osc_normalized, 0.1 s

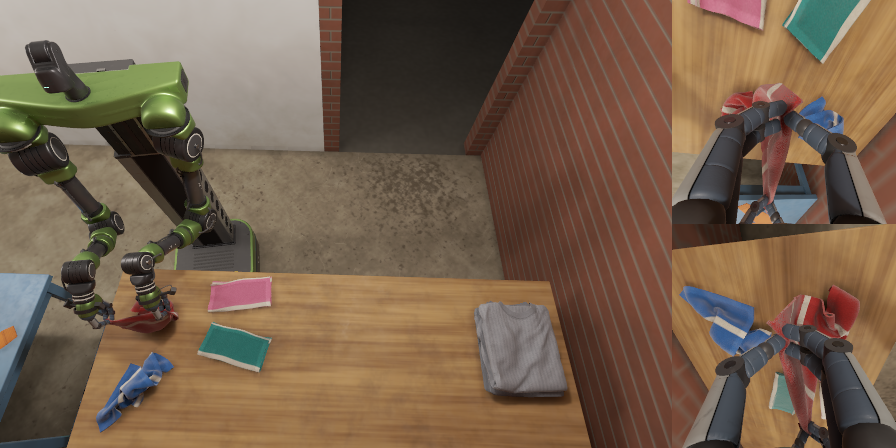R 542 -145 992, 18 0 -98, -98 11 -18, 0, tips 0 -6 146, 12 6 146, -12 7 147. L 536 56 992, 17 0 -98, 98 11 17, 0, tips 0 8 144, 12 -5 145, -12 -9 144. Base. Camera 920 632 2293, -45 6 -89, 13 99 0

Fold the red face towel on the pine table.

[-0.040, -0.004, 0.096, -0.003, -0.017, -0.004, 1.00, 0.000, 0.000, 0.000, 0.000, 0.000, 0.000, 0.000, 0.000, 0.000, -0.028, -0.002, 0.096, 0.002, -0.020, -0.014, 1.00, 0.000, 0.000, 0.000, 0.000, 0.000, 0.000, 0.000, 0.000, 0.000, 0.000, 0.000, 0.000]
